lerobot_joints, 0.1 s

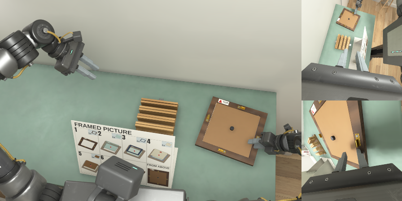R joints 100 83 -124 100 -42 30 129, 424 -464 42, 20 61 -77, -23 -73 -64, 30. L joints 154 30 -131 92 -26 69 -86, 481 142 505, -6 -57 -82, -99 10 0, 26. Torso joints 748. Camera -20 -178 1295, 45 13 -88, 9 -99 -10
{"right_j1.pos": 100.0, "right_j2.pos": 83.2, "right_j3.pos": -124.0, "right_j4.pos": 99.5, "right_j5.pos": -42.1, "right_j6.pos": 29.9, "right_j7.pos": 129.1, "right_grip.pos": 28, "left_j1.pos": 153.8, "left_j2.pos": 30.0, "left_j3.pos": -131.3, "left_j4.pos": 92.4, "left_j5.pos": -25.9, "left_j6.pos": 68.7, "left_j7.pos": -85.9, "left_grip.pos": 24, "t1.pos": 748.0}

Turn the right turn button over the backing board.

{"right_j1.pos": 100.1, "right_j2.pos": 83.4, "right_j3.pos": -123.9, "right_j4.pos": 99.3, "right_j5.pos": -42.5, "right_j6.pos": 30.2, "right_j7.pos": 128.7, "right_grip.pos": 28, "left_j1.pos": 153.8, "left_j2.pos": 30.0, "left_j3.pos": -131.3, "left_j4.pos": 92.4, "left_j5.pos": -25.9, "left_j6.pos": 68.7, "left_j7.pos": -85.9, "left_grip.pos": 24, "t1.pos": 748.0}
